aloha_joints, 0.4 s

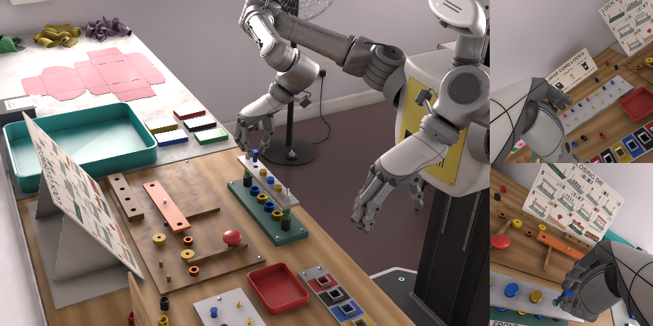R joints 94 70 -72 126 -109 91 -88, 519 -187 146, 1 0 -100, 96 -28 1, 10, tips 16 36 134, 25 60 135, 7 64 135, -11 46 60. L joints 76 93 -38 134 90 -87 63, 518 319 296, 0 0 -100, -100 0 0, 104, tips 9 10 133, 25 -112 135, 7 -113 135, -11 -113 131. Torso joints 572. Base. Camera 1088 926 882, -37 -76 -53, -90 44 0
[1.326, 1.616, -0.668, 2.333, 1.574, -1.525, 1.101, 1.00, 0.009, 0.010, 0.133, 0.025, -0.112, 0.135, 0.007, -0.113, 0.135, -0.011, -0.113, 0.131, 1.639, 1.218, -1.252, 2.192, -1.894, 1.582, -1.532, 0.10, 0.016, 0.036, 0.134, 0.025, 0.060, 0.135, 0.007, 0.064, 0.135, -0.011, 0.046, 0.060, 0.572, 0.000, 0.000, 0.000]

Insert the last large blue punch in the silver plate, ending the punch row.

[1.326, 1.617, -0.667, 2.334, 1.574, -1.525, 1.102, 1.00, 0.009, 0.010, 0.133, 0.025, -0.112, 0.135, 0.007, -0.113, 0.135, -0.011, -0.113, 0.131, 1.628, 1.216, -1.255, 2.193, -1.897, 1.572, -1.538, 0.00, 0.015, 0.044, 0.132, 0.024, 0.057, 0.134, 0.007, 0.057, 0.132, -0.011, 0.046, 0.060, 0.572, 0.000, 0.000, 0.000]
